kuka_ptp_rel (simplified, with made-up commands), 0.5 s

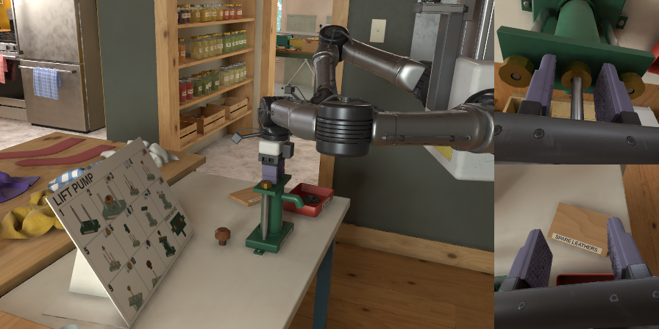R joints 112 40 -126 134 39 -86 -59, 494 -213 213, 75 -25 -62, -32 -95 0, 57. L joints 94 24 -98 98 92 -82 -126, 516 59 174, 0 0 -100, -33 -95 0, 41. Torso joints 303. Base. Camera 534 1226 617, 4 -94 -33, -100 -5 3

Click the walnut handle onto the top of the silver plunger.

R: PTP_REL {A1 -0.35, A2 -0.03, A3 -0.21, A4 -0.09, A5 -0.46, A6 0.03, A7 0.19}
L: PTP_REL {A1 1.97, A2 -1.92, A3 1.28, A4 -4.62, A5 2.57, A6 -2.00, A7 -2.86}
L: GRIP(57.8)
SET_torso({t1 3.0})
